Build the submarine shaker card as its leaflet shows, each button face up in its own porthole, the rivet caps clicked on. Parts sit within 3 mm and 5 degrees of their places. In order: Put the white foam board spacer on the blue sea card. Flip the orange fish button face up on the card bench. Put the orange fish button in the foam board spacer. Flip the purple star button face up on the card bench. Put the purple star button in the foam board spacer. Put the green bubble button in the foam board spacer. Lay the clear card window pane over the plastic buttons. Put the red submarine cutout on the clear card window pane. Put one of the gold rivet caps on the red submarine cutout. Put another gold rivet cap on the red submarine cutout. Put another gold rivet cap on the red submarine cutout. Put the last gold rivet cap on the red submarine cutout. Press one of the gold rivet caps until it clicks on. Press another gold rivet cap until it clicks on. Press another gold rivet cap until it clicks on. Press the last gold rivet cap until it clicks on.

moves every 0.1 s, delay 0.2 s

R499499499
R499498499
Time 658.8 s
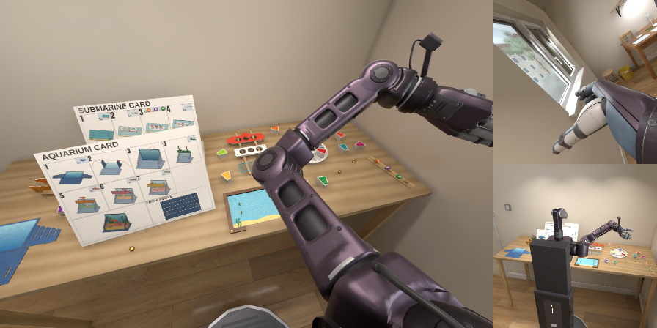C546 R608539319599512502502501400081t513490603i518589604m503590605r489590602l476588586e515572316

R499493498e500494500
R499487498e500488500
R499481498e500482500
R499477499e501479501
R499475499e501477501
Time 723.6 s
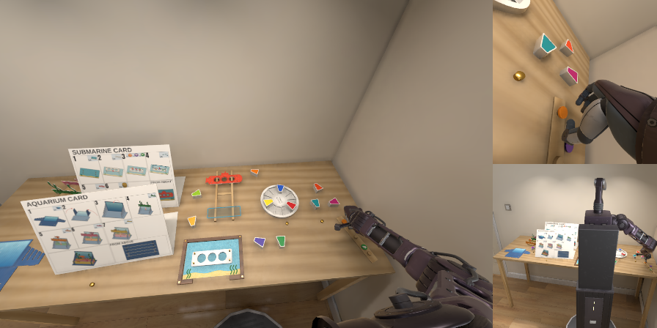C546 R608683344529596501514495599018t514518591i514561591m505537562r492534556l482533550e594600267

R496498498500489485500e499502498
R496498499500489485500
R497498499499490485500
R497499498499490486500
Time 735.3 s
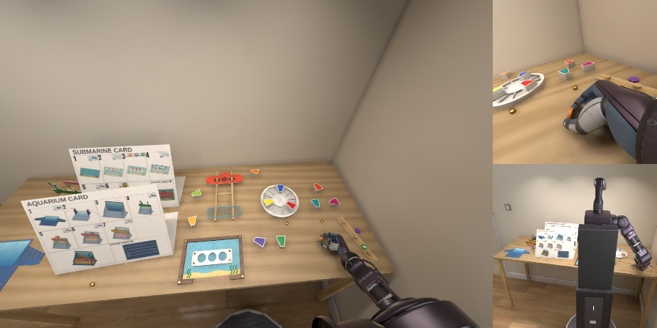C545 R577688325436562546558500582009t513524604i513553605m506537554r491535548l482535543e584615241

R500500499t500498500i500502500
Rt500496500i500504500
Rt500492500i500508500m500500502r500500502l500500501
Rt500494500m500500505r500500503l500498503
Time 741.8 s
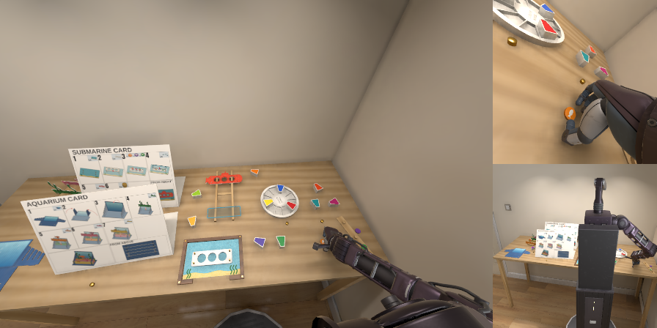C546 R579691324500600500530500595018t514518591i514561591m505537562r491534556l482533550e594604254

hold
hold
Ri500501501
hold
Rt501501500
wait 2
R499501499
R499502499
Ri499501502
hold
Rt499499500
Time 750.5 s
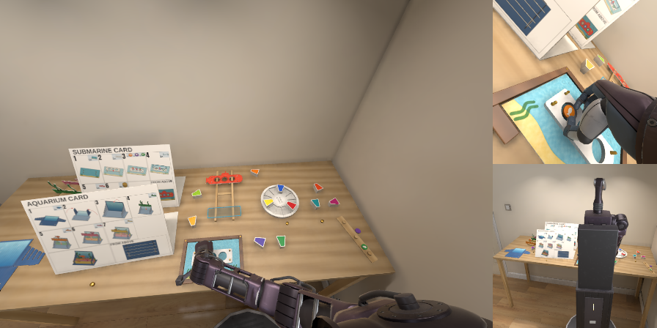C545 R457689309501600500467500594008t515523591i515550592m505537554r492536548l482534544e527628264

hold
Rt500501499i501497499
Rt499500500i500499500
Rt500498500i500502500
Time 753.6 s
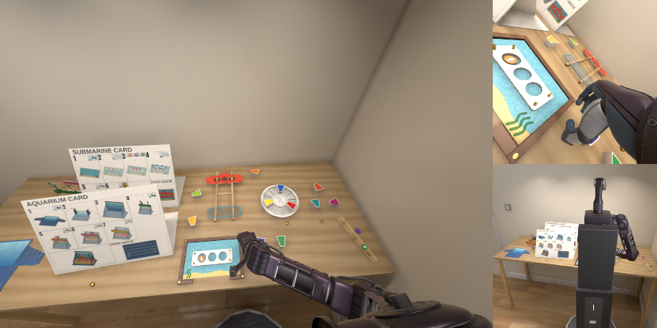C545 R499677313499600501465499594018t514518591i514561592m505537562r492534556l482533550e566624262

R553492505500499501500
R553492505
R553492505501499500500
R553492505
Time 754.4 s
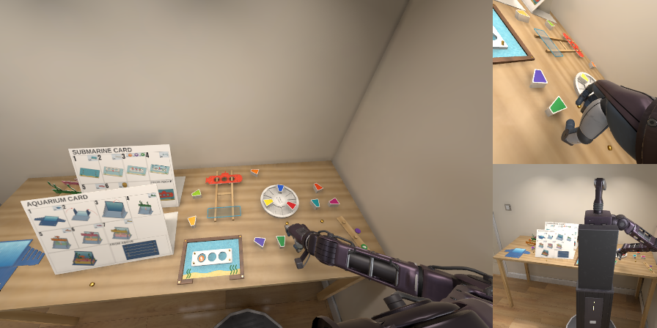C545 R544670317498600503462496593018t514518591i514561592m505537562r492534556l482533550e599596260

R535494504
R524496502
R512498501
hold
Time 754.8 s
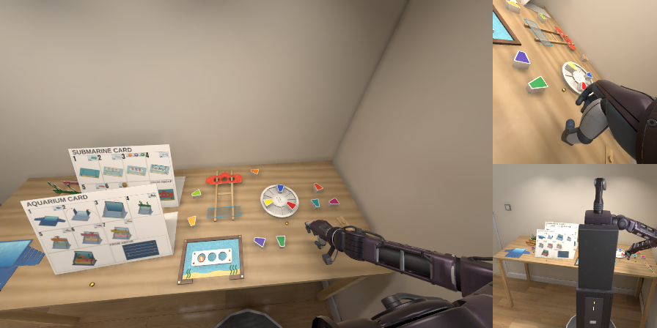C545 R561668319497600503461496592018t514518591i514561592m505537562r492534556l482533550e607582260

hold
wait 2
B501500499
B507502495
B519506486
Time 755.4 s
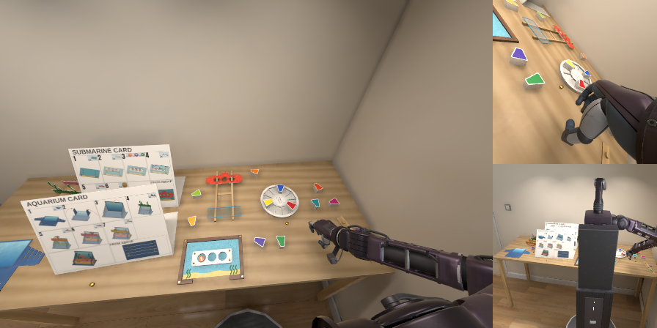C546 R563667319498600503461496592018t514518591i514561592m505537562r492534556l482533550e608580260

R498500502500500500500 B533510474
B545513465
B555515459
B559517455
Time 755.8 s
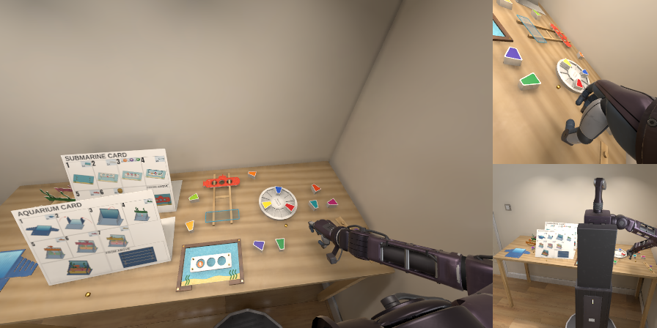C545 R562667320497600504461496592018t514518591i514561592m505537562r492534556l482533550e607581262

B560517454
B558516456
B552514461
B541512468
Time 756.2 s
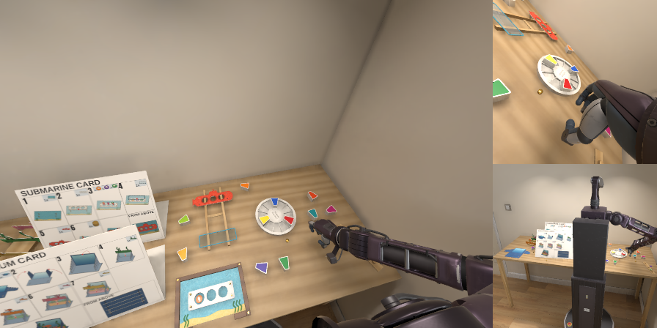C546 R563667319498600503461496592018t514518591i514561592m505537562r492534556l482533550e608580259

B529508477
B515504487
hold
hold
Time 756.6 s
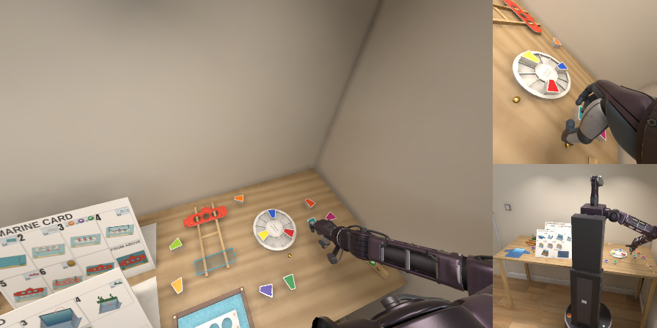C546 R564668318498600503461496592018t514518591i514561592m505537562r492534556l482533550e609580258

hold
hold
hold
hold
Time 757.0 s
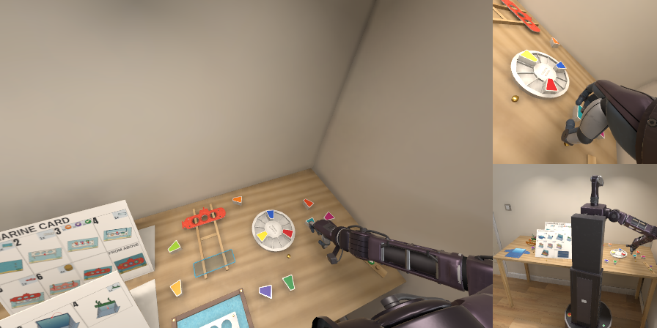C545 R563667319497600504461496592018t514518591i514561592m505537562r492534556l482533550e607580260

hold
hold
R499500500
R499506500e500506500
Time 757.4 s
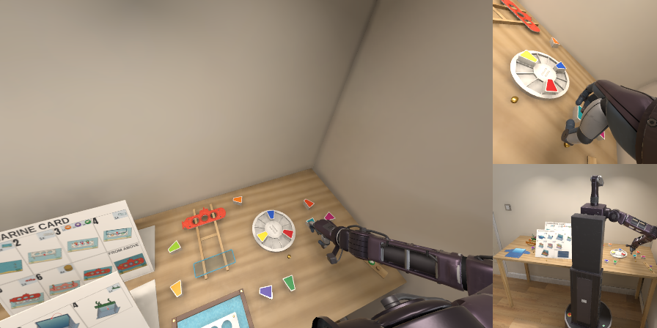C546 R563667319497600503461496592018t514518591i514561592m505537562r492534556l482533550e608580259

R499514500e500514500
R499521500e500521500
R499522500e500522500
R499519500e501519500
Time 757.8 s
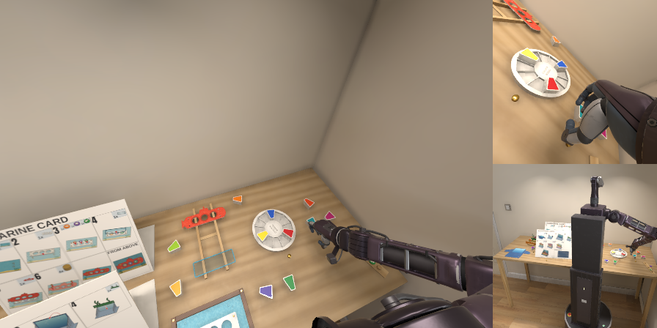C545 R563668319497600503461496592018t514518591i514561592m505537562r492534556l482533550e608581260

R499510500
hold
hold
hold
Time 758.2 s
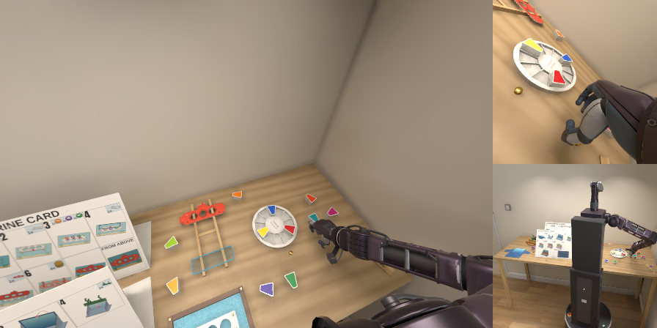C546 R563667319497600503461496592018t514518591i514561592m505537562r492534556l482533550e608580260

hold
R513501499500500499500
R528502499500500498500
R541503499500500497500
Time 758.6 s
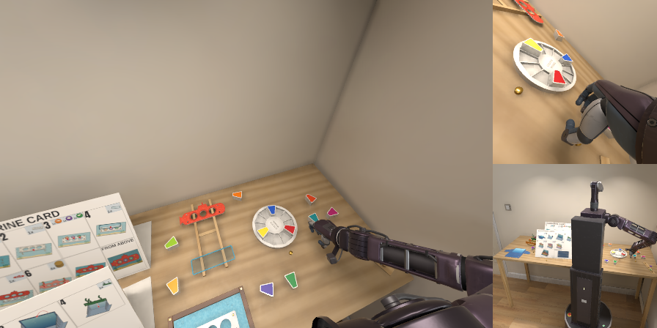C545 R563668319497600503461496592018t514518591i514561592m505537562r492534556l482533550e608581260

R549503499500500496500
R553503498500500496500
R554503498500500495500
R553505499500500495500
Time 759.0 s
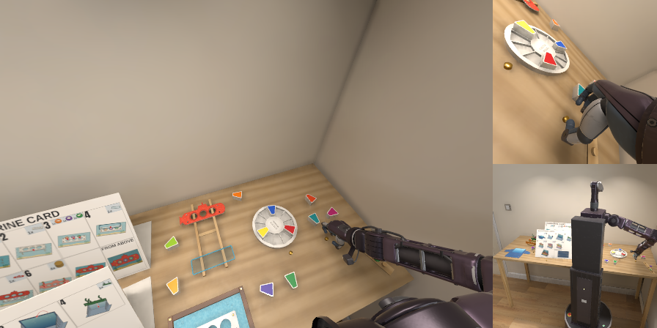C545 R579669319501600503461497592018t514518591i514561592m505537562r492534556l482533550e610575258

R552506500500500496500
R549509500501500496500
R545511500501501496500
R534510500501501497500
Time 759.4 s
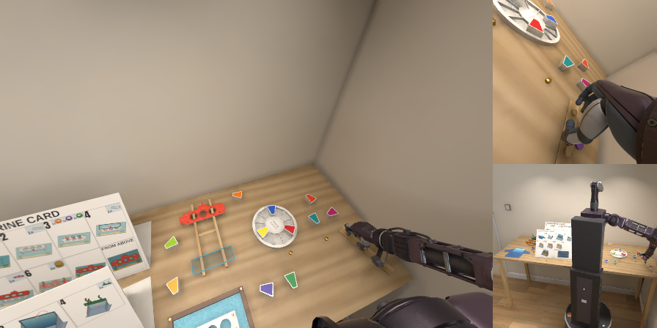C545 R602671318507600503461500592018t514518591i514561592m505537562r492534556l482533550e610574257

R522507500
R510504500
R502501500500500499500
hold
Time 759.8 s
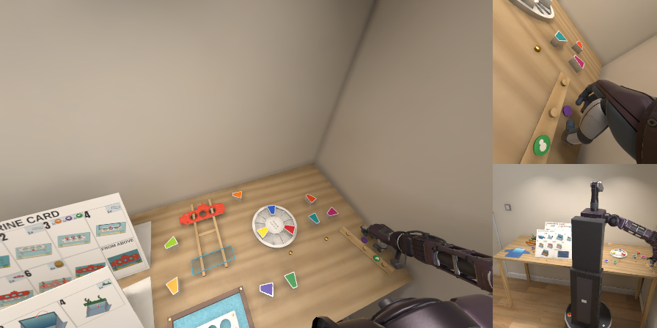C545 R617675318510599505461500592018t514518591i514561592m505537562r492534556l482533550e608579257

hold
hold
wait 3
R499498500
hold
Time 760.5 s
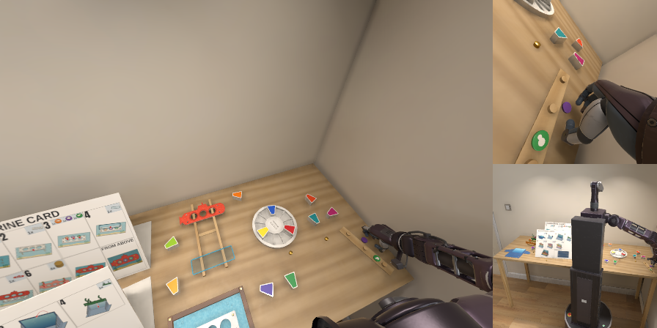C546 R618675318511599504461500592018t514518591i514561592m505537562r492534556l482533550e608580258

hold
hold
R496503505500497499500
R494506509501494498500
R494508510501494498500
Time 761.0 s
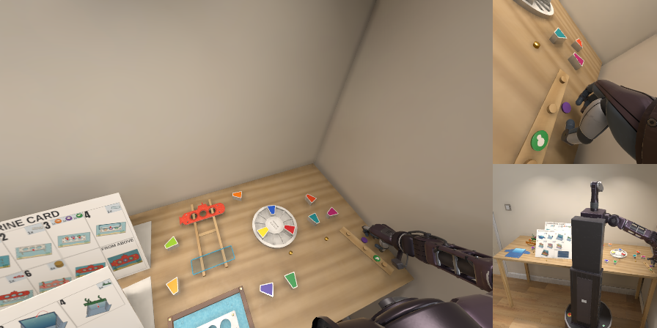C545 R618675318511599505461500592018t514518591i514561592m505537562r492534556l482533550e608580258

R495509508501495499500
R497510505500497499500
R498510502
R499506500
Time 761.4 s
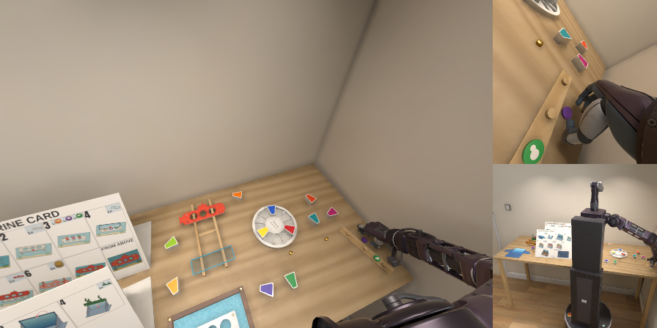C546 R616678322513599507454500589018t514518591i514561592m505537562r492534556l482533550e606584260

hold
hold
hold
Ri500499500
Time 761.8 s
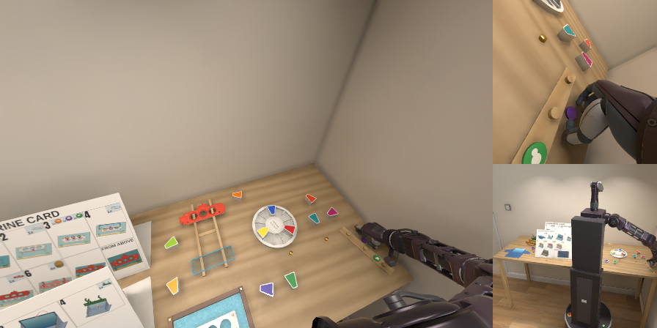C546 R616681323513599507453500589018t514518591i514561591m505537562r492534556l482533550e604587261

hold
hold
R498500499
R498501498
hold
R498502499i500500501
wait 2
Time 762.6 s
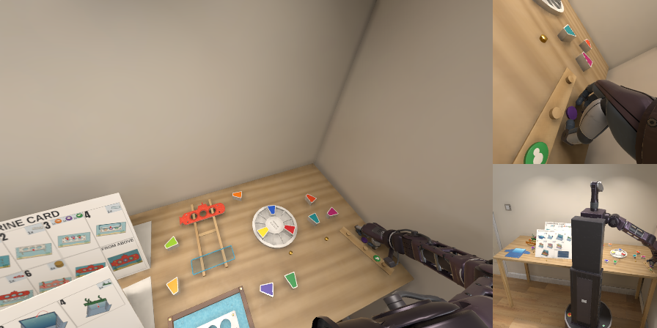C545 R616681323513599507454500589018t514518591i514560591m505537562r492534556l482533550e604588261

Rt500505500i500496501
hold
Ri500495501
R499501498t500503500i500495501
hold
Rt500502500i500495501
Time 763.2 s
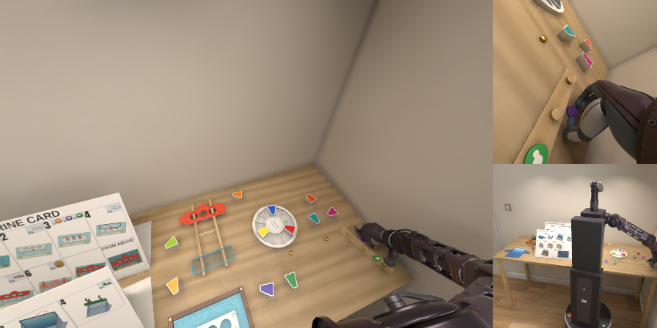C545 R616681323513599507454500589012t514522591i514557591m505537562r492534556l482533550e604588261

Rt500499499i500499499
Rt500501498i500497498m500500498r500500498l500500499
Rt501502498i501497498m500500497l500500498
Rt501504499r500500497
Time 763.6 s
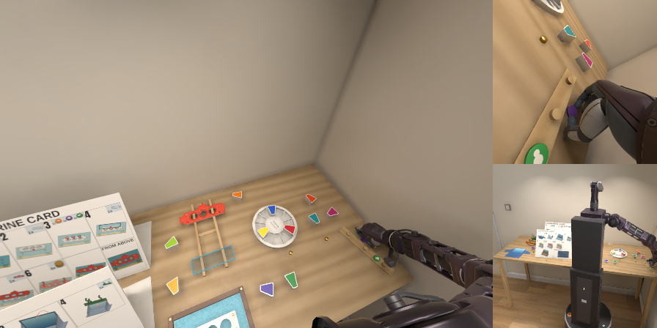C545 R616681323513599507454500589010t514523591i515554592m505537562r492534556l482533550e604587261

Ri500497500m500500497l501500498
Rr500500498l501500498
Rm500500497r500500498
R499499500i501496499r500500498l500500498
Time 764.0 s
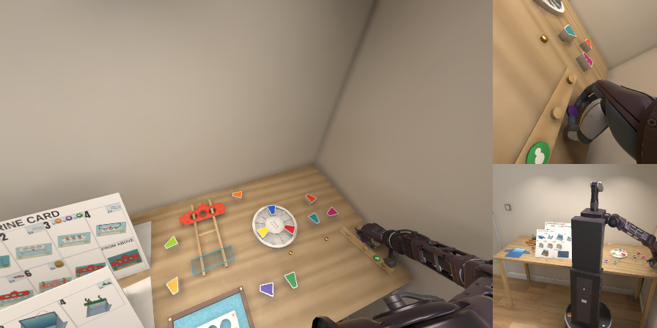C545 R616682322513599507453500589009t515524590i515554591m505537559r492534553l482533548e604588261

R499497500
R498493500m500500498r500500498
R496484502500499500500
R491476504t500504499i500496499m500501498r499501498l500501499
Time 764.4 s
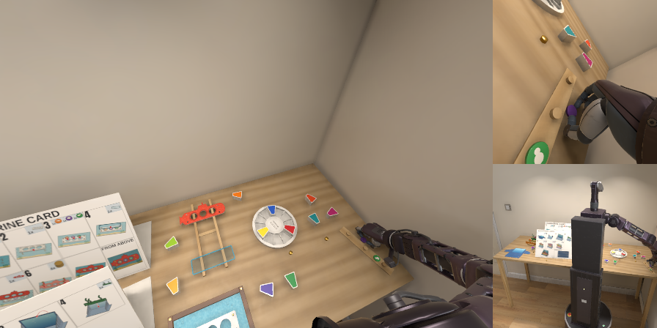C545 R616681322513599506453500588008t515524590i515553591m505537556r492534551l483533546e604587261

R478479509501496500500
R467486514501494500500
R469493514500494500500
R477496511500496500500
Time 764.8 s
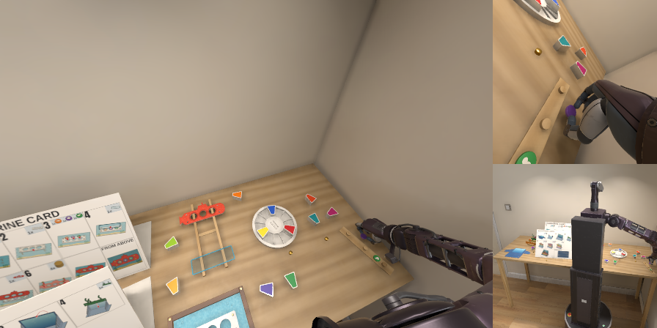C545 R611674324513599507451500587008t514524591i515552591m505538554r492535549l482534544e608579261

R488498506
hold
hold
hold
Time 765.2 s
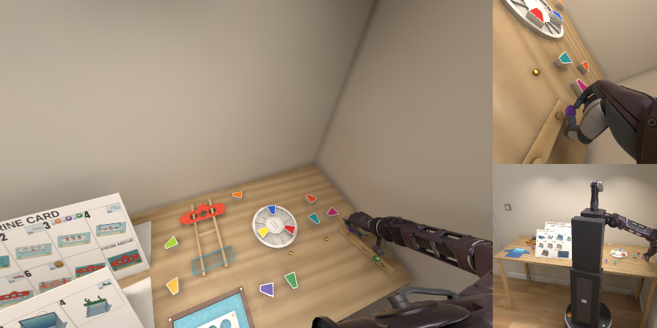C546 R602672329513599508446500584008t514524591i515552592m505538554r491535548l482534544e608577264

hold
R499506499
R499512499
R499513499
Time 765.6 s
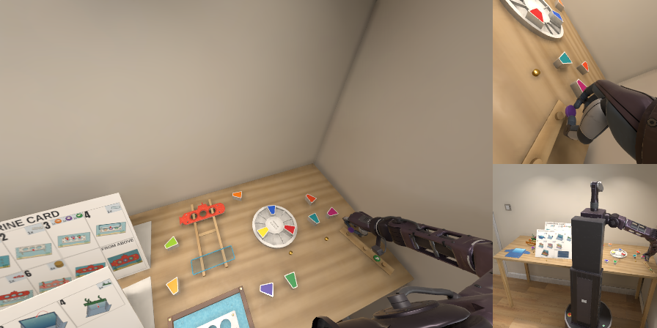C546 R602672329513599508446500584008t514524591i515552592m505538554r491535548l482534544e607577264

R499509500
R499507500
R499505500
R499503500
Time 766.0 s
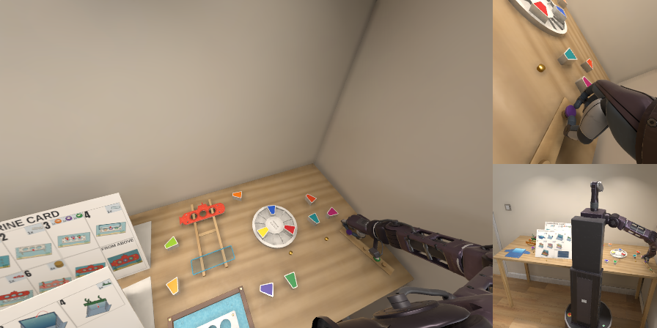C546 R602677328513599508446500584008t514524591i515552592m505538554r491535548l482534544e606582264

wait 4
Rt500502499i500498499
Rt500501500i500499500
Rt500498500i500502500
Rt499495501i499505500
Rt499492501i499509500m500499502r500500502l500500501
Rt499496500i499507500m500499505l500500502
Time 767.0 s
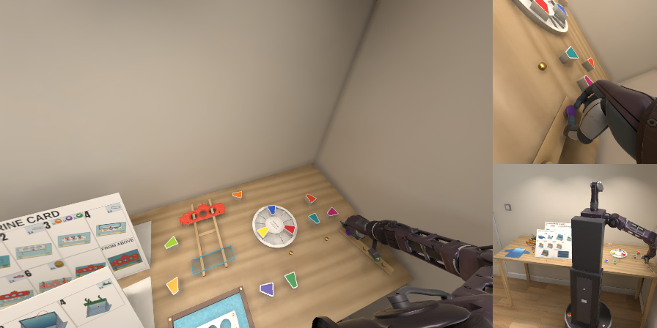C545 R602678329513599508446500584009t514524591i515553591m505538554r491535548l482534544e605583265

Rt500499499m500499506r500499505l500500503
Ri500501500m500500505
Rm500500504r500500504l500500502
Rr500500502
